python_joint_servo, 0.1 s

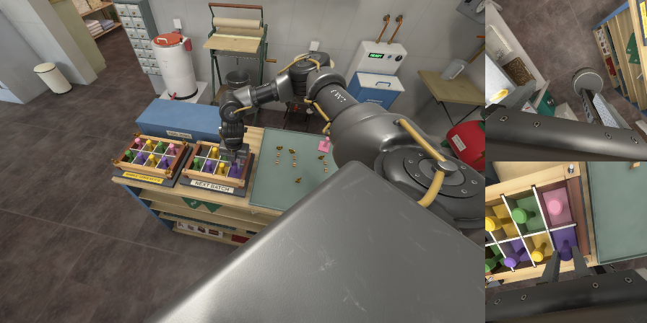R joints 83 38 -109 96 -68 -8 17, 503 -291 973, -1 0 -100, -75 -66 1, 24. L joints -15 134 20 108 -74 40 127, 414 481 1359, 0 0 -100, 0 -100 0, 110. Torso joints 915. Base. Head -36 53. Camera 110 -44 1603, 49 -36 -80, -59 -81 0
right.servo_j([1.444, 0.656, -1.896, 1.678, -1.185, -0.137, 0.294])
right.gripper.move(0.024)
left.servo_j([-0.258, 2.341, 0.346, 1.876, -1.299, 0.696, 2.216])
left.gripper.move(0.110)
torso.move(0.915)
base.move(0.000, 0.000, 0.000)
head.move(-0.631, 0.921)

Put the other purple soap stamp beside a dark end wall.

right.servo_j([1.419, 0.651, -1.901, 1.655, -1.163, -0.150, 0.275])
right.gripper.move(0.018)
left.servo_j([-0.257, 2.340, 0.346, 1.877, -1.299, 0.695, 2.216])
